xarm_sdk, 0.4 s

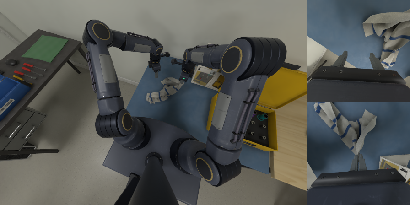R 493 -8 156, 0 0 -100, 100 0 0, 3. L 534 202 108, 0 0 -100, -82 -57 0, 70. Base. Head 21 67. Camera 28 22 786, 37 14 -92, 35 -94 0
right.set_servo_cartesian([493.4, -8.2, 156.3, 179.9, 0.0, 90.1])
right.set_gripper_position(20)
left.set_servo_cartesian([534.2, 202.0, 107.6, 179.8, 0.0, -55.0])
left.set_gripper_position(538)
base.move(0.0, 0.0, 0.0)
head.move(20.6, 66.9)

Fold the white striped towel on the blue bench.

right.set_servo_cartesian([493.7, -8.9, 156.1, 180.0, 0.0, 90.1])
right.set_gripper_position(31)
left.set_servo_cartesian([536.7, 151.9, 55.2, 180.1, 0.1, -35.3])
left.set_gripper_position(252)
base.move(-0.1, 0.0, 0.0)
